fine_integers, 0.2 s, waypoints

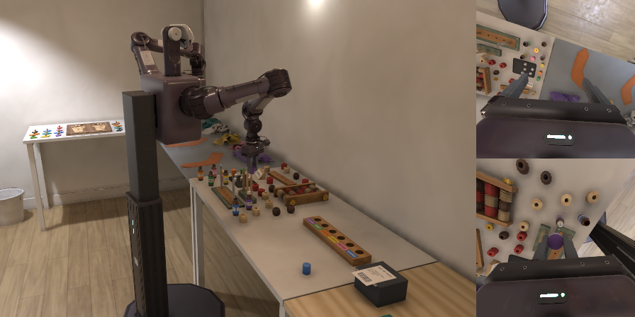R 360 -157 201, 0 0 -100, -96 -27 0, 28. L 372 397 444, 0 0 -100, 0 100 0, 110. Base. Camera -655 -1621 809, 51 80 -30, 84 -54 0
35994,-15677,20084,25045,-18955,-15,2758,37187,39673,44440,4,-31390,17,11000,0,0,0

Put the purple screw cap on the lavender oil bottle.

35861,-15634,19890,25155,-18612,224,90,37207,39705,44415,5,-31404,9,11000,7,-12,0
